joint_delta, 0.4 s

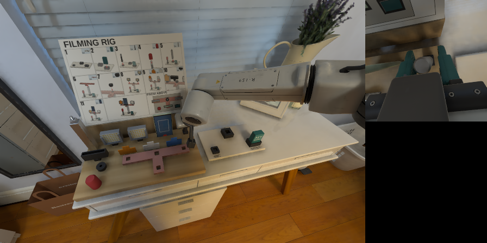R joints 19 96 -111 83 -113 49 -119, 941 218 829, 54 16 -83, 29 -96 0, 39. Torso joints 329. Base. Head 4 44. Camera 524 201 1254, 71 5 -70, 7 -100 0

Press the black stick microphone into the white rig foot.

R500500500500500500500462 E500500
